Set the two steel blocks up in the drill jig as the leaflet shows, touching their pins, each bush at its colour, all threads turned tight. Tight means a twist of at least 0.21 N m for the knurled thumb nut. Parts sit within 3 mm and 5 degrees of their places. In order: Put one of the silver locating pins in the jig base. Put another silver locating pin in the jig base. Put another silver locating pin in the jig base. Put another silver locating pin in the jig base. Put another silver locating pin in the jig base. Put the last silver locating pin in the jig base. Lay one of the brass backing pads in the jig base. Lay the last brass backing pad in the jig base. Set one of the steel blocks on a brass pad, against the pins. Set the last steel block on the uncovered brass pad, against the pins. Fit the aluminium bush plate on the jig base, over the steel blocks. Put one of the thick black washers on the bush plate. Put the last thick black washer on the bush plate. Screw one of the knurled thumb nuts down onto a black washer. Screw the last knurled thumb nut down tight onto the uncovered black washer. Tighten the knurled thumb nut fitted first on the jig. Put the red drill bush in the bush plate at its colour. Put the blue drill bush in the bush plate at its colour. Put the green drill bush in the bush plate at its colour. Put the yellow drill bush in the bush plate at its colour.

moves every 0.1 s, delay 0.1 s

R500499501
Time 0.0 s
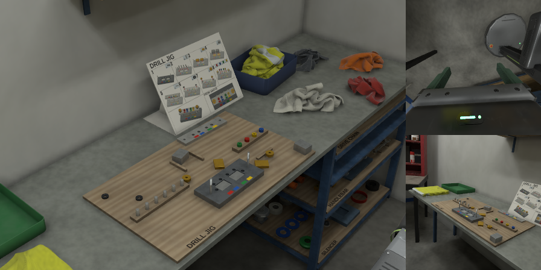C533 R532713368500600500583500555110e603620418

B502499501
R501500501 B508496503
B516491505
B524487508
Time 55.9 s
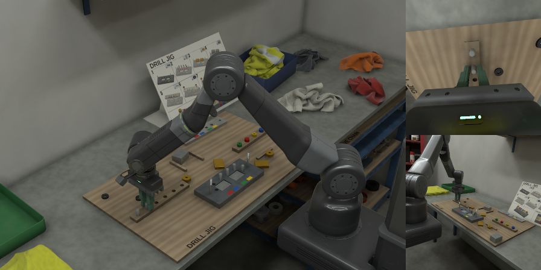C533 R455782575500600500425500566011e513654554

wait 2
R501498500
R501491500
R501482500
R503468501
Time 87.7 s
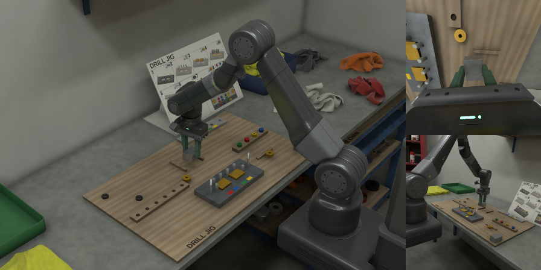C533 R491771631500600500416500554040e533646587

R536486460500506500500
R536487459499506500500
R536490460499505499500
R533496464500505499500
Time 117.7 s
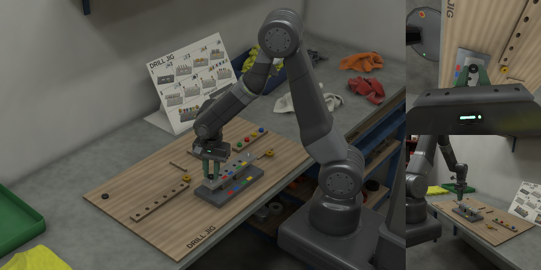C533 R506764591500600500407500536022e547629561

R501505500
R501505500
R501505500
R501505500
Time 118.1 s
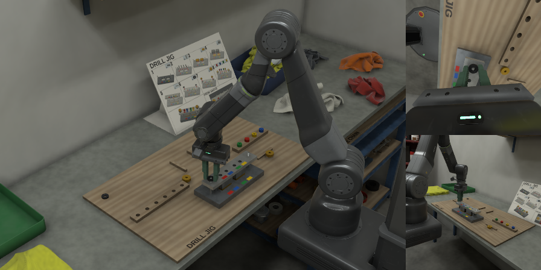C533 R506766591500600500407500536022e546629562

R501505500
R501504500
hold
hold
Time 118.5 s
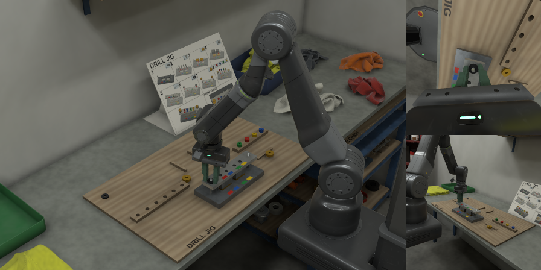C533 R506769591500600500407500536022e544631562

hold
hold
R501500499500500500510
hold
hold
R501500500
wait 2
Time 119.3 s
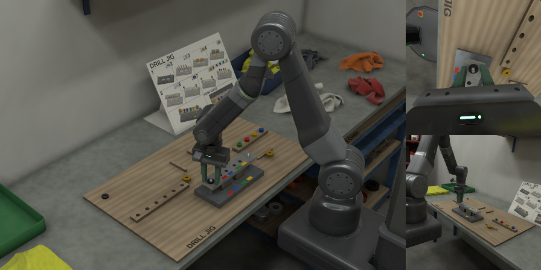C533 R506769591500600500407500536032e544631562

R501495500
R500487500
R489482500500500500506
R472482500
R458490501
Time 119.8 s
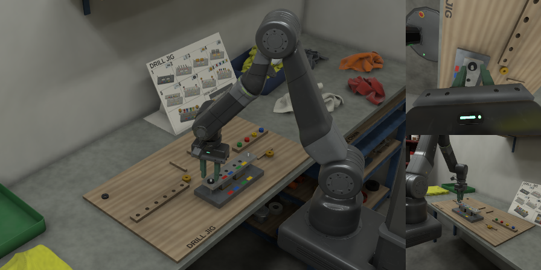C533 R502763591500600500407500536032e546629561

R450500501
R447507501
R448508501
R448508501
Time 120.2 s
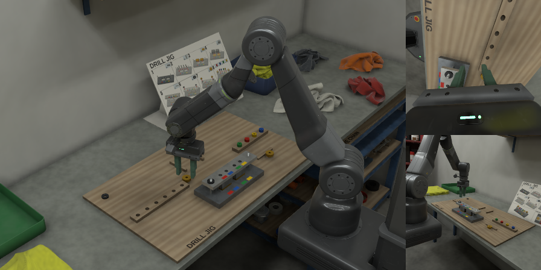C533 R480764591501600500407501536038e532638562

R448507501
R448507501
R449507501
R449508501
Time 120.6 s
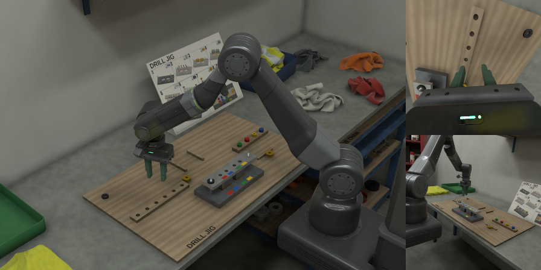C533 R459767592501600500407501536038e522647562

R448508501
R448508501
R449507501
R454511501
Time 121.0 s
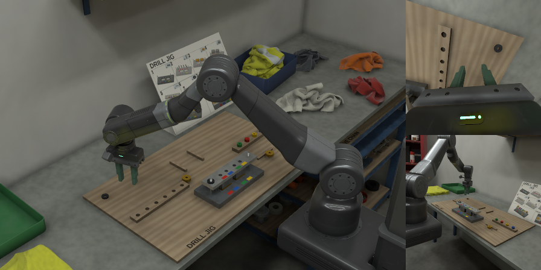C533 R436770592501600500407501536038e508663563

R463518500
R475520500
R489517500
R498510501
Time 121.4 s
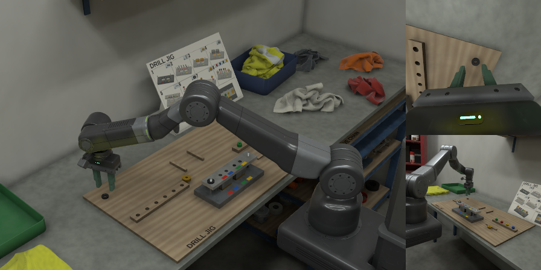C533 R418779593501600500407501536038e497683563

hold
hold
R501499500
hold
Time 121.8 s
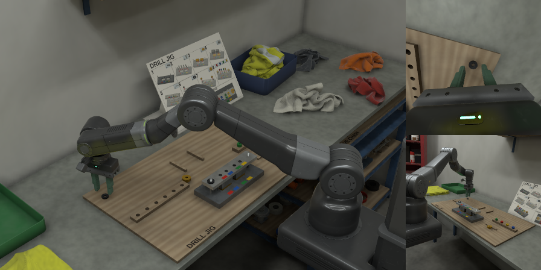C533 R418781593501600500407500536038e497683563

R502503500
R502510500
R502514500
R502512500
R502506500
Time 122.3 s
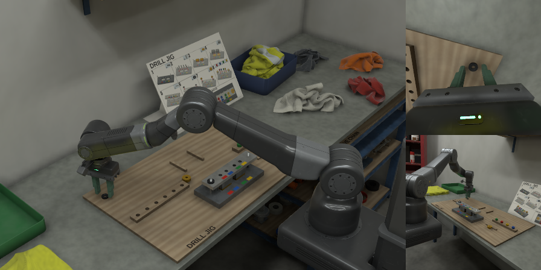C533 R418785593501600500407501536038e496685563

R501502500
hold
hold
R501499500500500501462
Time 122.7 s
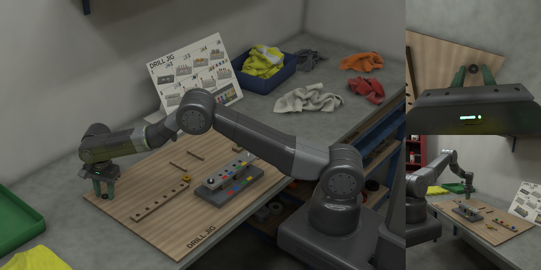C533 R418787593501600500407500536038e496686563

hold
R501499500500500500500
hold
hold
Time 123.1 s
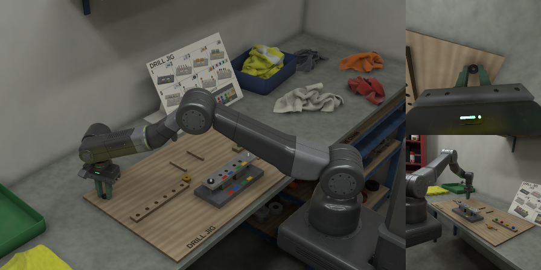C533 R418787593500600500407500536022e496686563

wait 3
R503495501
R505487502
R515479504
R530476508
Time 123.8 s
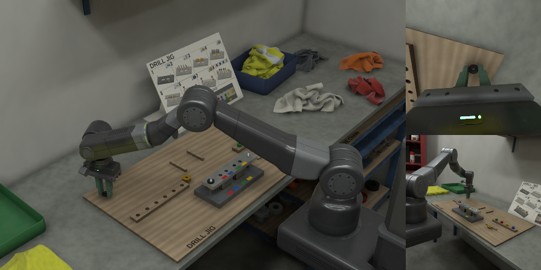C533 R419783593500600500407500536022e497684564

R542477512
R549481514
R551486515
R551488515
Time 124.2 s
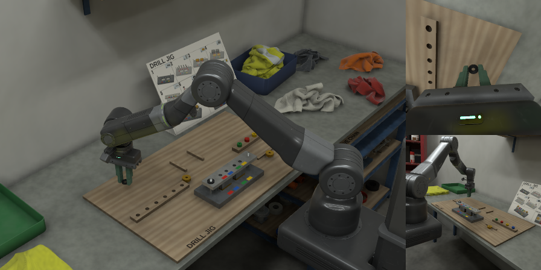C533 R438775599500600500407499536022e507666566

R552489515
R552489514
R552489515
R552490515
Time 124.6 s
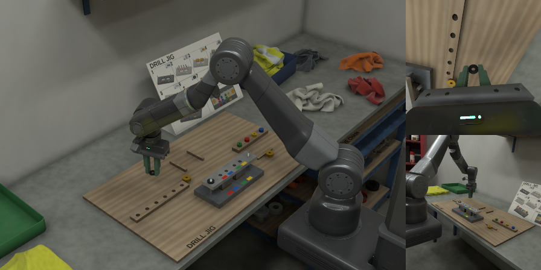C533 R460770605500600500407500536022e519651569

R552490514
R551489514
R551489515
R552490515
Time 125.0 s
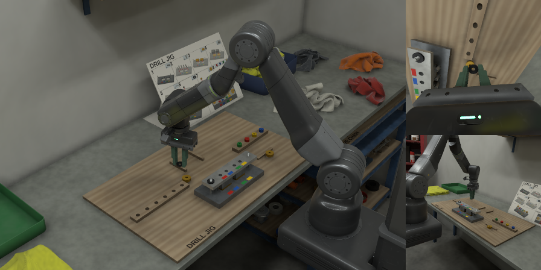C533 R483766611500600500407500536022e532641572

R552490515
R551489515
R551489515
R551490514
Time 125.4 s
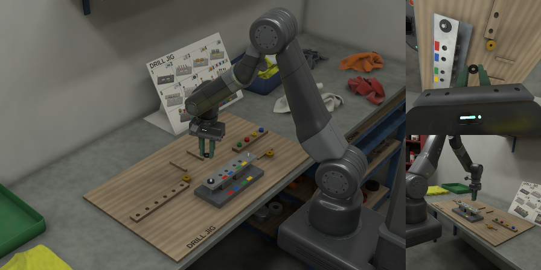C533 R505762618500600500407500536022e545633575

R552491514
R552493515
R548498514
R542505512
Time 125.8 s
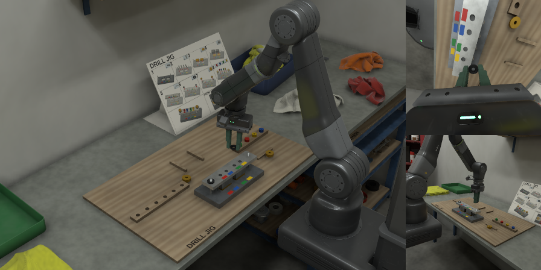C533 R530759625499600500407500536022e560627578

R530511508
R515513504
R504510501
R501504499
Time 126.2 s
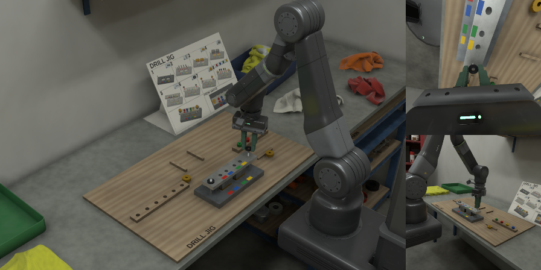C533 R538763628500600500407500536022e561628582

hold
hold
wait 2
R501501499
R501502499
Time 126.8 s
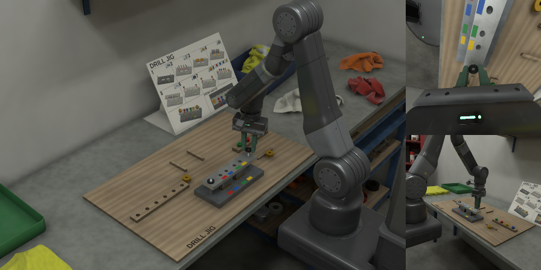C533 R538764628500600500407500536022e561628582

R500504499
R500505499
R501505499
R501505500
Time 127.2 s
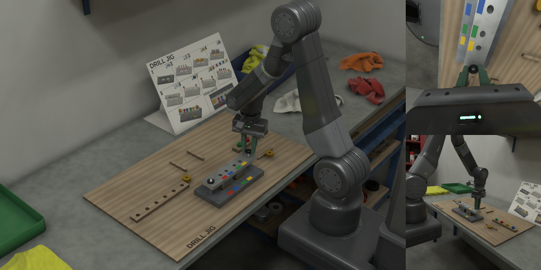C533 R538766627500600500407500536022e560629583

R501505500
R500505499
R500504499
R500502500
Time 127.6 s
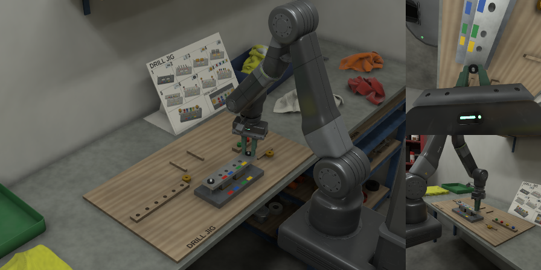C533 R538768627500600500407500536021e558630585

R501500500
hold
hold
R500499499500500500511
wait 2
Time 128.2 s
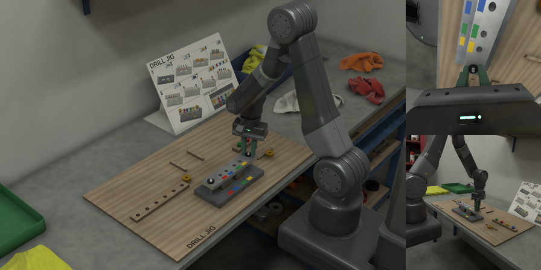C533 R538769627500600500407500536021e558630585

hold
hold
hold
hold
hold
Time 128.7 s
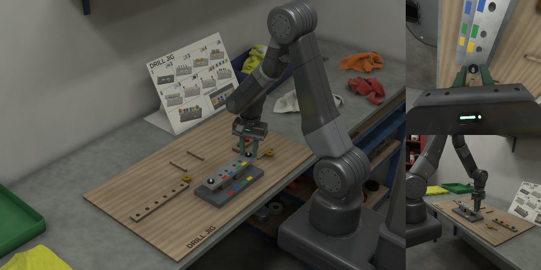C533 R538768627500600500407500536032e558630585

R501497500
R503491501500501500500
R506488505500506500512
R511492511500515500500
R515498516500525500500
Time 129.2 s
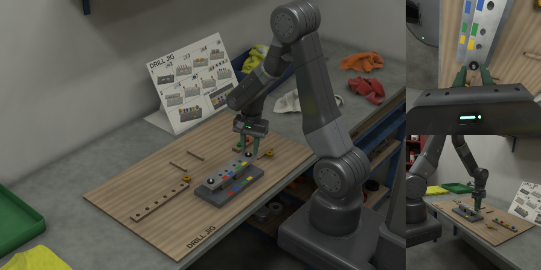C533 R539765629500600500408500540032e560629583

R517501518500534500500
R517503518500540500500
R517505518500542500500
R516507518500542500500
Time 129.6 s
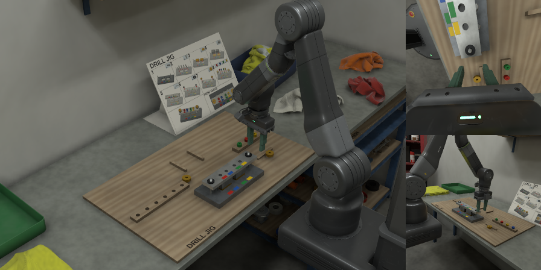C533 R547766637500600499444500583044e564630590

R516507518501542499500
R516508517501543499500
R516509516500543500500
R515510515500542500500
